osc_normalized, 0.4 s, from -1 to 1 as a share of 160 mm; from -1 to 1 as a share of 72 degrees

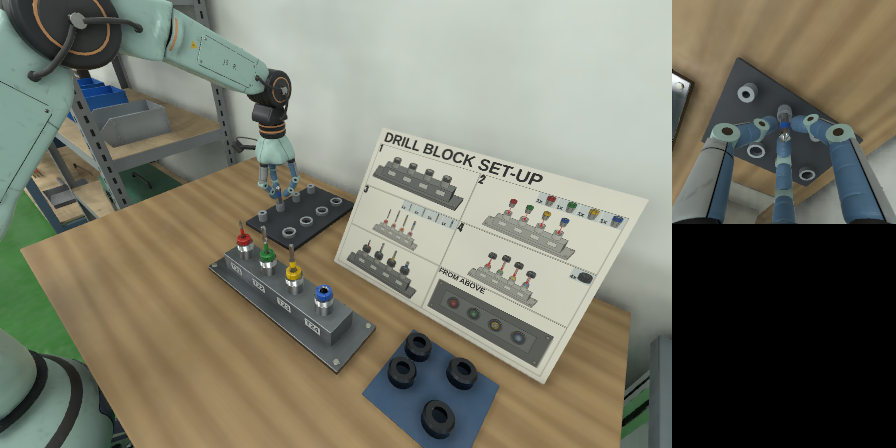R 547 46 71, -1 0 -100, 100 8 -1, 19, tips 0 -17 146, 15 9 147, -15 9 147. Base. Camera 107 -513 481, 62 51 -59, 65 -76 1

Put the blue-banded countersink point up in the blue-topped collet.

[0.001, 0.001, -0.016, 0.000, 0.000, 0.000, 0.91, 0.000, 0.021, 0.000, -0.018, -0.007, 0.001, 0.015, -0.011, 0.001, 0.000, 0.000, 0.000]
